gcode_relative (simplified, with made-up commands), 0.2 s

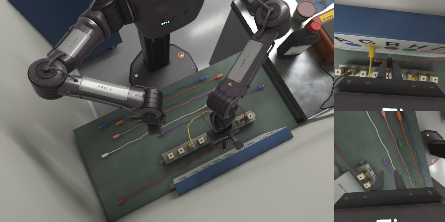R 438 -236 178, 0 0 -100, -94 34 0, 26. L 633 -30 183, 42 0 -91, 1 -100 0, 12. Base. Camera 602 -259 1143, -19 9 -98, 44 90 0

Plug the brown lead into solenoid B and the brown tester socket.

T2 G91 G1 X8.9 Y-1.7 Z0.2 A0.0 B0.0 C0.0 S0.0
